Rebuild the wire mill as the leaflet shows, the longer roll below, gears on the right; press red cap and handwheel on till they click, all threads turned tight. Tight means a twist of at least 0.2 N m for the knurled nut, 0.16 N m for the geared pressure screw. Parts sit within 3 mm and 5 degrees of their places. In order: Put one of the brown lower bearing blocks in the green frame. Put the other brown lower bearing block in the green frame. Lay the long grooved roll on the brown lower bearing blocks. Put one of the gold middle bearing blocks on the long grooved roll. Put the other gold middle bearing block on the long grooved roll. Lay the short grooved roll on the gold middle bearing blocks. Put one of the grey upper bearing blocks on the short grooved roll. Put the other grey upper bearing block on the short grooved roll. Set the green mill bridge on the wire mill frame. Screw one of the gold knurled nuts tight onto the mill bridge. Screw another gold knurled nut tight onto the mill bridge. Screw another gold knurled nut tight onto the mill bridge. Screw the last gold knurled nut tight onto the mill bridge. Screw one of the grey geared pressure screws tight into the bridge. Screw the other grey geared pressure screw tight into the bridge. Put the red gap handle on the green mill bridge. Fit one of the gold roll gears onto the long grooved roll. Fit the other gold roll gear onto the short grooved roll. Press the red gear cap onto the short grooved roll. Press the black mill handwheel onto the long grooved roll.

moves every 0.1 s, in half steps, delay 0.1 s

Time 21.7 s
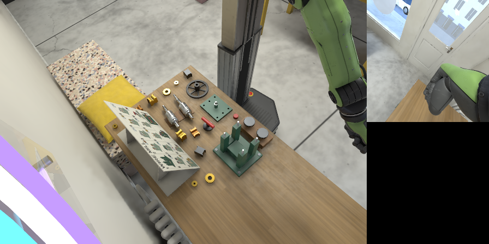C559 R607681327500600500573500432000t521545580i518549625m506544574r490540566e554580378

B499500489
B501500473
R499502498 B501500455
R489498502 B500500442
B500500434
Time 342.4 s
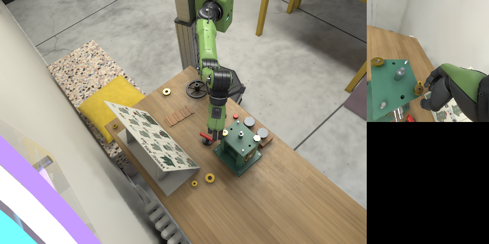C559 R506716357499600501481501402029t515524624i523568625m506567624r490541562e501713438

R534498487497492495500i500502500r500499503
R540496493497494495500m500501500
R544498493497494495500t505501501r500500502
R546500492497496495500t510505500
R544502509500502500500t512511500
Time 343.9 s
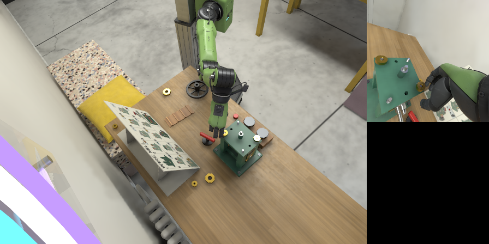C559 R507716361496600501477500403031t515524624i523571625m506567624r490540566e501715439

R518502467497488490500i500500501
R536500486497492495500i500501500
R541498495497494495500i500501500m500501500
R543498494497496495500
R546500492497496495500t510505500
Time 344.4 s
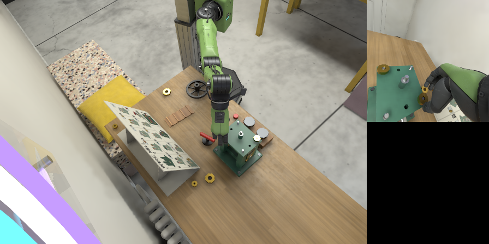C559 R512716354504600500487500401038t506517624i524570625m507570625r490540566e504709439

R542500508500500500500t512510500
R529502541502510508500t508511499
R503500554503514512500t500502500
R480500537502512511500
R465500516503510505500t497498500
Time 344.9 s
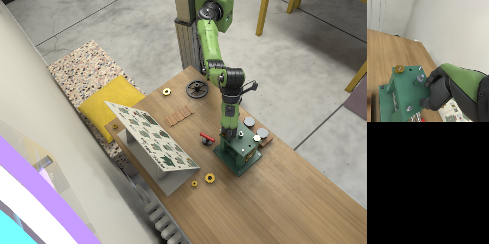C559 R519716361499600499482499402031t518525624i524570625m507572626r490540566e507715439

R457502509505508504500
R452500509503508505500t499499500m498491498
R454498513503508505500m498488498
R462496494503502501500m499491498
R472498460498490492500i498491499m500499500
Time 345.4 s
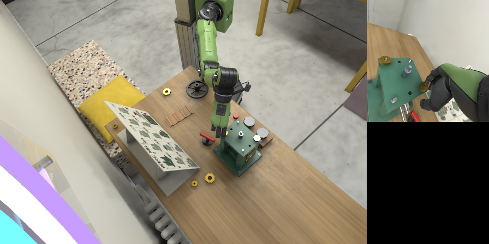C559 R509716363495600502476500403034t515523624i525576626m506568625r490540566e501716439

R491500449496484489500m500502500
R518502467497488490500i500499500m500503501
R536500486498492492500i500501500
R541498495497494495500
R543498494497494495500
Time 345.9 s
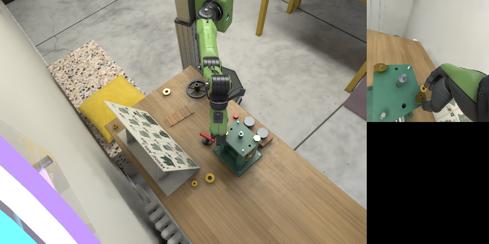C559 R510716355503600500486501401035t508520624i523569625m506570625r490540566e503709438

R546500492497496495500t509506500
R542500508500502500500t511511500
R527502542503510510500t506511499
R503500554503514512500t500502500
R479500535502512511500t498499500
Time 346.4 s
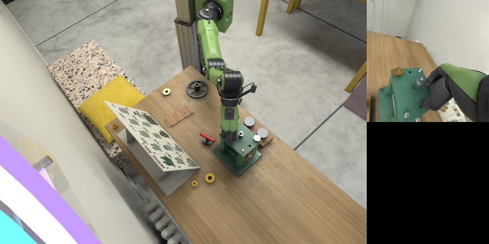C559 R519716359501600500484500401030t518525624i523570625m506570626r490540566e507712439

R465500516503508505500
R457500509505508504500
R453498511503510505500t499499500m498492498
R455498514503510505500i500499500m498489497
R466498513503508505500m499492497
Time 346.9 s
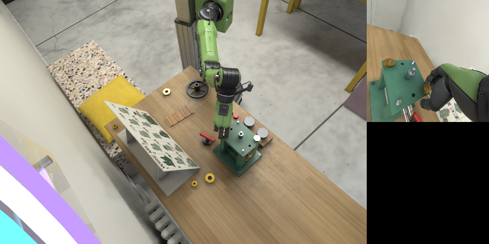C559 R511716362495600501477500403036t515524624i525578626m506572626r490540566e503716439

R483498507i498491499m500499500
Ri499493499m501502501
R503502501i500499500
hold
R497498483500494496500i501502500
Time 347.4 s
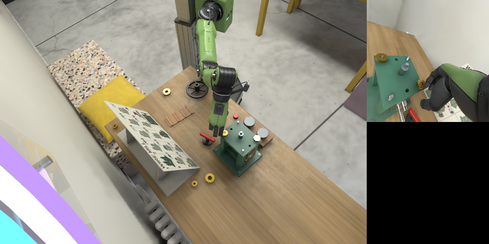C559 R507716364494600502474500403031t515523624i523569625m506570625r490540566e500716439

R491498452498484489500
R497500446495482487500
R515500466495488491500
R531498486496492493500
R540498493497494495500
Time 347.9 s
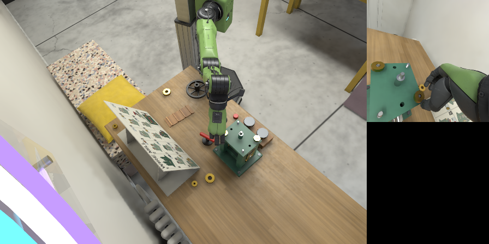C559 R509716355502600500485500401033t512522624i524571625m506570625r490540566e502710438

R543500494497496495500t506502500
R546500492497496495500t510506500
R542500508499500498500t512511500
R529502541502510508500t508512499
R504500555503514512500t500502500
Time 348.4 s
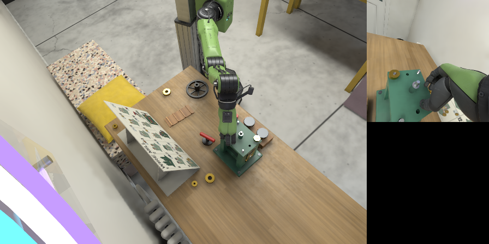C559 R519716356504600499487500401032t517524624i524571625m506570625r490540566e507709439

R480500537502512511500t497499500
R465500516504508507500
R457502509505508504500
R453500511503510505500t499499500m498491498
R457500513503510505500i499499500m498489498
